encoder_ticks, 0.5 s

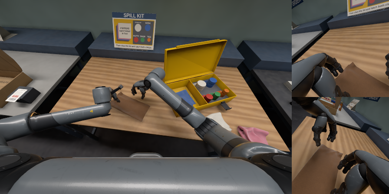R joints 30 17 -38 99 46 -74 3, 523 53 109, -22 10 -97, 60 80 -5, 52, tips 17 12 124, 27 81 124, 6 81 124, -13 40 67. L joints 28 71 -63 130 18 -74 121, 498 204 113, 11 -25 -96, -78 -62 7, 52, tips 16 -12 123, 27 -80 125, 6 -81 124, -13 -40 67. Torso joints 716. Base. Head 0 55. Camera 122 0 660, 57 0 -82, 0 -100 0
2390,2240,1610,3169,2571,1203,2081,52,17,12,124,27,81,124,6,81,124,-13,40,67,2371,2855,1331,3528,2250,1205,3421,52,16,-12,123,27,-80,125,6,-81,124,-13,-40,67,716,0,0,2048,2049,2675

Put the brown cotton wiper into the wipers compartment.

2444,2198,1579,3044,2670,1260,1894,52,17,12,124,27,81,124,6,81,124,-13,41,67,2371,2686,1249,3489,2128,963,3551,52,16,-12,123,27,-81,125,6,-81,124,-13,-40,67,716,0,0,2048,2049,2674
